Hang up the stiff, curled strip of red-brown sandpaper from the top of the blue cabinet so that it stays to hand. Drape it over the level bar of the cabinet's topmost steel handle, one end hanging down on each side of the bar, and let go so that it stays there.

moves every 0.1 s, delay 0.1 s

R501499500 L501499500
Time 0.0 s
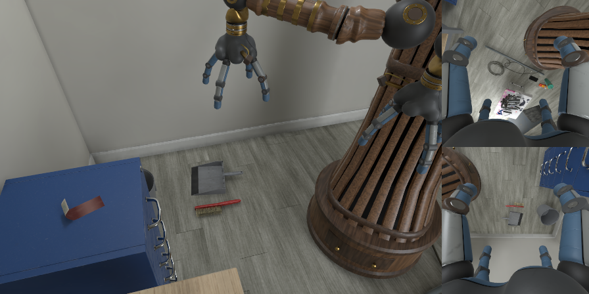C543 R511629461499600497413501549196t500390679i609500679m500609679r391500679e608565424 L627640408498600502493498600195t500610679i610500679m500390679r390500679e728578375

Ri503500499r497500499
Ri513500494r487500494
Ri523500489r477500489 L502500501
Ri526500486r474500486
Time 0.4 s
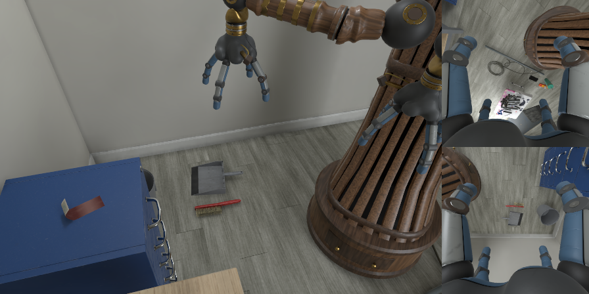C543 R511629460499600497413501549196t500390679i617500676m500609679r383500676e608565424 L627640408498600502493498600195t500610679i610500679m500390679r390500679e727578375

Ri521500486r479500486
Ri513500489r487500489
Ri505500496r495500496
Ri507500494r493500494
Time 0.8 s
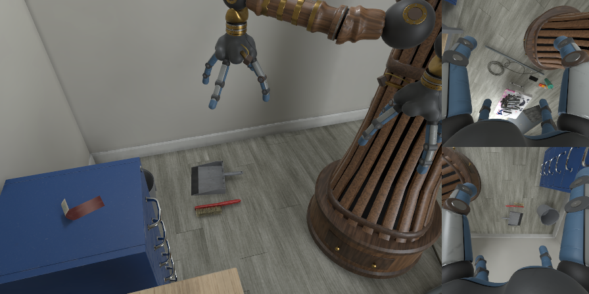C543 R511629461499600497413501549196t500390679i639500663m500609679r361500663e608565424 L627640408498600502493498600195t500610679i610500679m500390679r390500679e728578375

hold
R498499498499502500500t500506500m500494500
R493501495496506500500t500512500m500489500
R487503490494510500500t500511500m500489500
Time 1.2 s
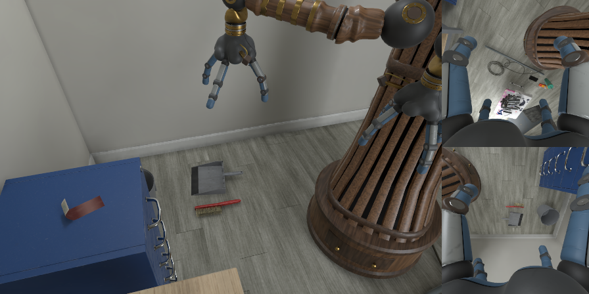C543 R510629460499600495414502551191t500394679i646500658m500605679r354500658e607564424 L627640408498600502493498600195t500610679i610500679m500390679r390500679e728578375

R482504486492513500500t500509500m500489500
R478503485491515500500t500506500m500489500
R478504485490516500500t500505500m500489500
R478504484490516500500t500505500m500489500
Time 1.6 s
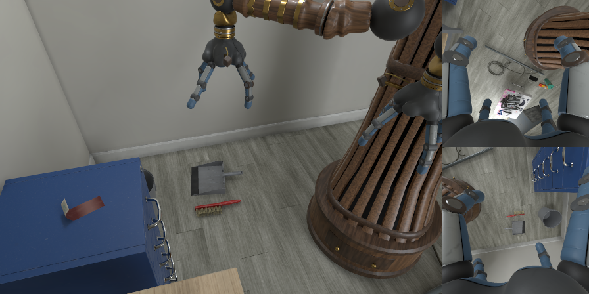C543 R501632453498599483427510568164t500407679i646500658m500590679r354500658e598558421 L627640408498600502493498600195t500610679i610500679m500390679r390500679e728578375

R478504484491515500500t500507500m500489500
R478503484491515500500t500508500m500489500
R479504483490516500500t500508500m500489500e480482497
R479504483490516500500t500508500m500489500e481483497
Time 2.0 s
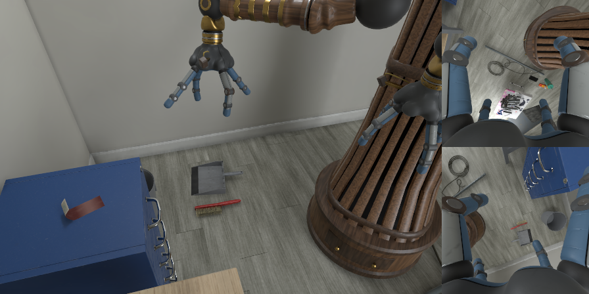C543 R491634445494595470445522581142t500416679i646500658m500577679r354500658e588551420 L627640408498600502493498600195t500610679i610500679m500390679r390500679e728578375

R479504484490516500500t500508500m500489500e483486499
R478504484491516500500t500508500m500488500e484487501
R478504483491516501500t500508500m500488500e486488501
R479504483490516501500t500508500m500488500
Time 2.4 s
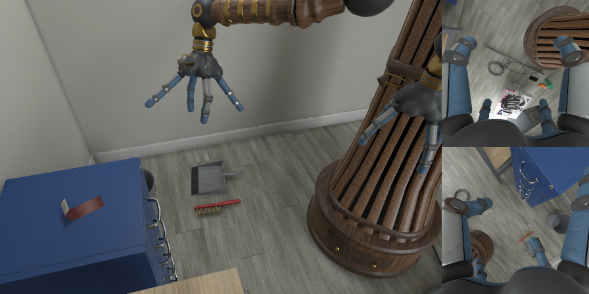C543 R480636437486590459467535588118t500426679i646500658m500563679r354500658e579544420 L627640408498600502493498600195t500610679i610500679m500390679r390500679e728578375

R480504484490516500500t500511500m500487500
R479504483491515500500t500512500m500487500
R479504484491516500500t500512500m500487500
R479504483490516500500t500513500m500487500
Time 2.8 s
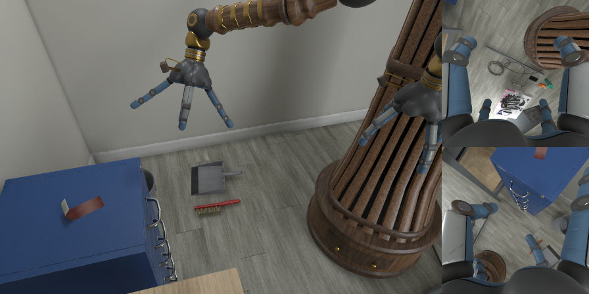C543 R469639429476584451489548587089t500440679i646500658m500548679r354500658e573540421 L627640408498600502493498600195t500610679i610500679m500390679r390500679e728578375

R479504483490516500500t500513499m500487499
R479505484491516500500t500513499m500486499e490493504
R480504483491516501500t500513500m500487500e491493503
R480504483491516501500t500512500m500489500
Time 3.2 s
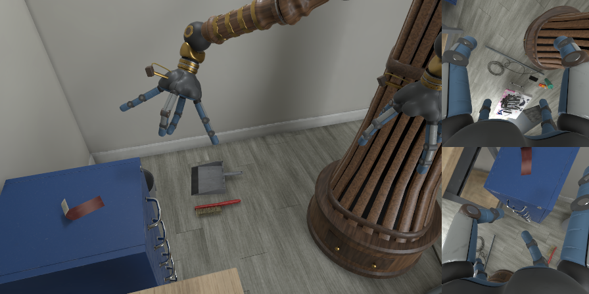C543 R459641421464576446511561579056t500456679i646500658m500532679r354500658e568536423 L627640408498600502493498600195t500610679i610500679m500390679r390500679e728578375

R480505483491516500500t500512500m500494500
R479505483491516500500t500512500m500496500
R479504483491516500500t500509500m500499499
R479504482491516500500t500506497i498500501m500487494r502500501
